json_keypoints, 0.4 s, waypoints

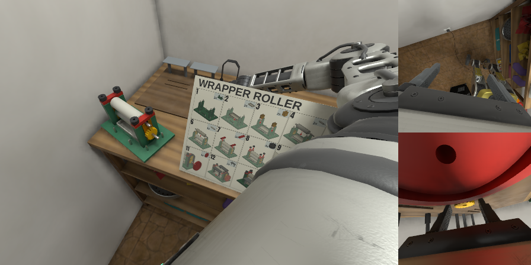R 526 -474 845, 73 2 -68, -3 100 0, 62. L 263 308 1148, 0 0 -100, 0 -100 0, 110. Base. Head -40 51. Camera 98 -49 1345, 48 -40 -78, -64 -77 0
{"right": {"points": [438.8, -476.6, 927.0, 527.6, -515.1, 845.1, 525.2, -433.2, 844.9]}, "left": {"points": [262.7, 307.8, 1268.2, 262.8, 242.7, 1148.3, 262.7, 372.7, 1148.2]}, "base": [0.0, 0.0, 0.000], "head": [-0.698, 0.889]}

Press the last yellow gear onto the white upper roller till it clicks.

{"right": {"points": [439.0, -478.0, 928.1, 527.2, -500.1, 846.0, 525.7, -451.0, 846.0]}}
